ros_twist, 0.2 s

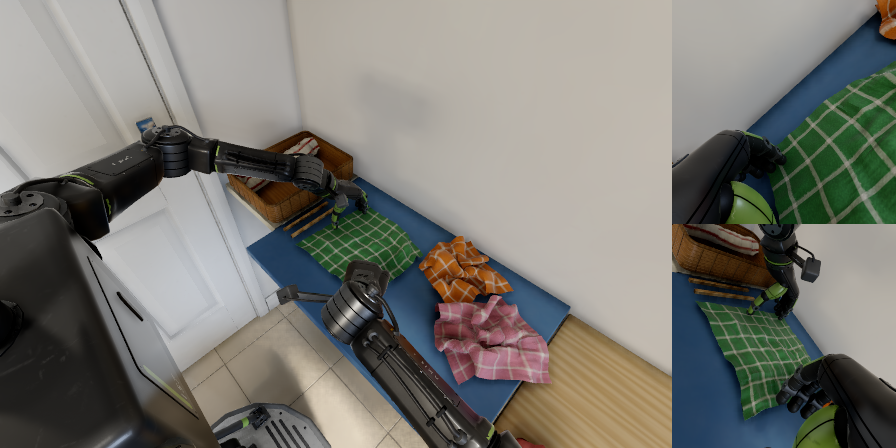R 408 -14 95, 12 9 -99, 80 58 14, 43, tips 15 18 124, 21 75 125, 4 75 125, -13 76 122, -27 77 110. L 599 215 24, 0 1 -100, -100 9 0, 84, tips 15 2 124, 21 -96 125, 4 -96 126, -13 -97 122, -27 -96 106. Base. Camera 162 -265 669, 44 54 -72, 75 -66 -4

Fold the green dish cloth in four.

right_twist: {linear: {x: 0.003, y: 0.003, z: 0.001}, angular: {x: 0.00, y: 0.00, z: 0.00}}
right_gripper: {position: 0.042}
right_thumb: {thumb_x: 0.000, thumb_y: 0.000, thumb_z: 0.000}
right_index: {index_x: 0.000, index_y: 0.000, index_z: 0.000}
right_middle: {middle_x: 0.000, middle_y: 0.000, middle_z: 0.000}
right_ring: {ring_x: 0.000, ring_y: 0.000, ring_z: 0.000}
right_little: {little_x: 0.000, little_y: 0.000, little_z: 0.000}
left_twist: {linear: {x: 0.000, y: 0.000, z: 0.000}, angular: {x: 0.00, y: 0.00, z: 0.00}}
left_gripper: {position: 0.077}
left_thumb: {thumb_x: 0.000, thumb_y: -0.029, thumb_z: 0.000}
left_index: {index_x: 0.000, index_y: 0.026, index_z: 0.000}
left_middle: {middle_x: -0.002, middle_y: 0.032, middle_z: 0.000}
left_ring: {ring_x: 0.000, ring_y: 0.026, ring_z: 0.000}
left_little: {little_x: 0.001, little_y: 0.036, little_z: 0.011}
cmd_vel: {linear: {x: 0.000, y: 0.000}, angular: {z: 0.00}}
